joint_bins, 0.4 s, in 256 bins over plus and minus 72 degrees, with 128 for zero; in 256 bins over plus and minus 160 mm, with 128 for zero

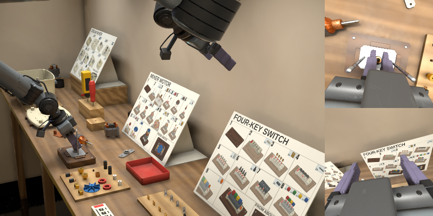R joints 28 62 -46 132 -56 -71 136, 471 -281 480, 74 -16 -65, -28 -95 -9, 94. L joints -11 19 -4 65 -20 -22 10, 374 348 57, 45 -10 -89, -25 -97 -2, 15. Torso joints 758. Base. Camera -417 -1061 720, 63 72 -31, 75 -66 0

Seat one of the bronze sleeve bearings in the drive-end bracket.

128 128 128 128 128 128 128 255 128 128 128 128 128 128 128 80 128 128 128 128
